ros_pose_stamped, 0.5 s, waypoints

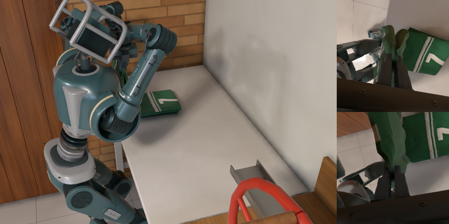R 229 143 1088, 3 31 -95, 98 -20 -4, 8. L 260 294 1088, -4 1 -100, 98 -20 -4, 6. Base. Camera -314 -1277 1863, 39 73 -56, 88 -48 -1
right_pose: {position: {x: 0.2287, y: 0.1429, z: 1.0878}, orientation: {x: -0.766, y: -0.623, z: -0.110, w: 0.115}}
right_gripper: {position: 0.0080}
left_pose: {position: {x: 0.2599, y: 0.2943, z: 1.0877}, orientation: {x: -0.776, y: -0.631, z: 0.012, w: 0.018}}
left_gripper: {position: 0.0064}
base: {forward: 0.0000, left: 0.0000, turn_left: 0.000}

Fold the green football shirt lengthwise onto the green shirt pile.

right_pose: {position: {x: 0.2159, y: 0.1446, z: 1.0693}, orientation: {x: -0.766, y: -0.623, z: -0.109, w: 0.115}}
right_gripper: {position: 0.0070}
left_pose: {position: {x: 0.2464, y: 0.2953, z: 1.0690}, orientation: {x: -0.776, y: -0.630, z: 0.013, w: 0.018}}
left_gripper: {position: 0.0042}
base: {forward: -0.0003, left: -0.0004, turn_left: 0.000}
